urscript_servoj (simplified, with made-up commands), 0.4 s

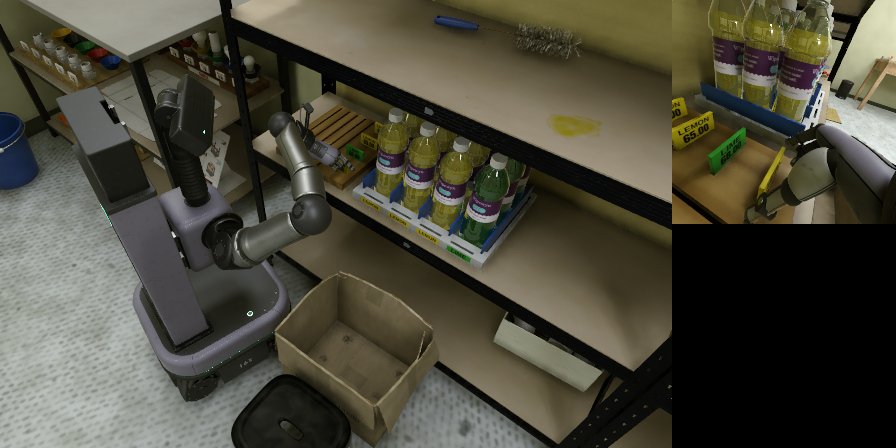R joints 145 41 79 119 91 110 -28, 432 -109 655, 55 15 -82, 26 -97 -1, 60, tips 12 -11 103, 13 87 104, 5 37 62, -8 33 55. Torso joints 197. Base. Camera -167 -947 1521, 39 55 -74, 82 -58 0
servoj([2.5279, 0.7105, 1.3717, 2.0726, 1.5801, 1.9112, -0.4837])
rq_move(65)
set_thumb([0.012, -0.011, 0.103])
set_index([0.013, 0.087, 0.104])
set_middle([0.005, 0.037, 0.062])
set_ring([-0.008, 0.033, 0.055])
set_torso([0.197])
set_base([0.000, 0.000, 0.0000])

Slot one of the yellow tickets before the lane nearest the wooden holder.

servoj([2.5323, 0.7109, 1.3555, 2.0824, 1.5798, 1.8974, -0.4744])
rq_move(91)
set_thumb([0.012, -0.003, 0.104])
set_index([0.013, 0.078, 0.105])
set_middle([0.005, 0.036, 0.063])
set_base([0.000, 0.000, -0.0004])
